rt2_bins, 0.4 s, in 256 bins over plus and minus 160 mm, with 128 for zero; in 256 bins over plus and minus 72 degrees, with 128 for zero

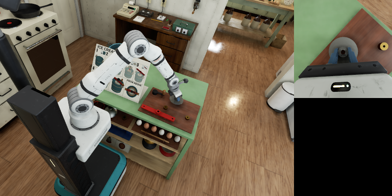R 531 -426 861, 31 -29 -91, -68 -73 0, 31. Base. Camera -371 -485 1751, 65 20 -73, 41 -91 11

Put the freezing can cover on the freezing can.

0 129 130 200 128 128 128 252 128 128 128
